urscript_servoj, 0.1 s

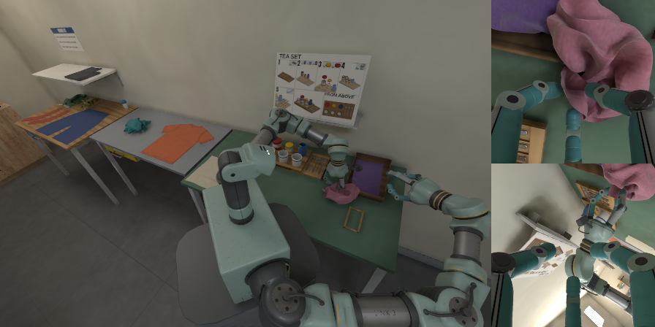R joints 80 23 -68 65 -65 70 1, 616 43 241, -3 95 -31, -99 -5 -9, 45, tips 0 -31 147, 27 15 147, -27 16 147. L joints 102 42 -115 99 -113 80 -64, 544 245 50, 13 0 -99, -12 -99 -2, 31, tips 0 24 146, 20 -11 147, -20 -11 146. Torso joints 273. Base. Camera -11 -360 892, 15 74 -66, 95 -30 -13
servoj([1.3987, 0.3939, -1.1943, 1.1313, -1.1297, 1.2291, 0.0186]) # right
rq_move(173) # right
set_thumb([0.000, -0.031, 0.147]) # right
set_index([0.027, 0.015, 0.147]) # right
set_middle([-0.027, 0.016, 0.147]) # right
servoj([1.7884, 0.7322, -2.0087, 1.7270, -1.9739, 1.4009, -1.1134]) # left
rq_move(200) # left
set_thumb([0.000, 0.024, 0.146]) # left
set_index([0.020, -0.011, 0.147]) # left
set_middle([-0.020, -0.011, 0.146]) # left
set_torso([0.273])
set_base([0.000, 0.000, 0.0000])

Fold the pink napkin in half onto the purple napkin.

servoj([1.7732, 0.7291, -2.0092, 1.7218, -1.9813, 1.3886, -1.1061]) # left
rq_move(197) # left
set_index([0.021, -0.012, 0.146]) # left
set_middle([-0.021, -0.012, 0.146]) # left
set_base([0.000, 0.000, -0.0003])
